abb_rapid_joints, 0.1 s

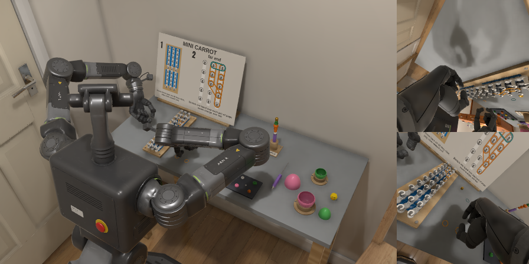R joints 103 22 -94 130 53 -99 108, 410 -17 35, 3 0 -100, 100 -1 3, 4, tips 17 33 107, 18 61 108, 6 43 74, -10 40 66, -22 39 60. L joints -56 135 47 83 153 -81 107, 479 187 61, -25 -93 -28, 38 -36 85, 1, tips 18 -35 106, 18 -59 108, 6 -43 74, -10 -40 66, -22 -39 59. Torso joints 167. Base. Camera -419 -680 1132, 59 42 -69, 54 -84 -5
T_ROB_R: MoveAbsJ [103.3,21.5,-94.2,130.2,53.0,-98.6,107.8], vmax, fine, tool0;
T_ROB_R: g_MoveTo 3.9;
T_ROB_R: Set_thumb [17.2,33.4,106.6];
T_ROB_R: Set_index [17.9,61.3,108.2];
T_ROB_R: Set_middle [6.2,43.3,73.8];
T_ROB_R: Set_ring [-10.1,40.1,65.9];
T_ROB_R: Set_little [-21.7,39.3,59.7];
T_ROB_L: MoveAbsJ [-55.6,135.2,46.7,82.6,153.5,-81.2,107.0], vmax, fine, tool0;
T_ROB_L: g_MoveTo 0.9;
T_ROB_L: Set_thumb [17.7,-35.2,106.1];
T_ROB_L: Set_index [18.4,-59.2,108.1];
T_ROB_L: Set_middle [6.4,-43.2,73.9];
T_ROB_L: Set_ring [-9.9,-39.9,65.8];
T_ROB_L: Set_little [-21.5,-39.1,59.3];
Set_torso [167.5];
Set_base [0.0,0.0,0.0];

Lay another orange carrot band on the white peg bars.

T_ROB_R: MoveAbsJ [104.8,18.9,-97.4,132.1,55.4,-103.6,119.6], vmax, fine, tool0;
T_ROB_R: Set_thumb [17.1,33.3,106.6];
T_ROB_R: Set_index [17.5,61.2,108.2];
T_ROB_R: Set_middle [6.1,43.3,74.0];
T_ROB_R: Set_ring [-10.1,40.2,66.0];
T_ROB_R: Set_little [-21.4,39.3,59.8];
T_ROB_L: MoveAbsJ [-55.8,135.3,46.7,82.5,153.5,-81.1,106.9], vmax, fine, tool0;
T_ROB_L: g_MoveTo 1.1;
T_ROB_L: Set_thumb [17.8,-35.2,106.1];
T_ROB_L: Set_index [18.8,-59.0,107.5];
T_ROB_L: Set_middle [6.4,-43.9,73.3];
T_ROB_L: Set_ring [-9.9,-39.8,65.8];
T_ROB_L: Set_little [-20.9,-39.5,59.3];
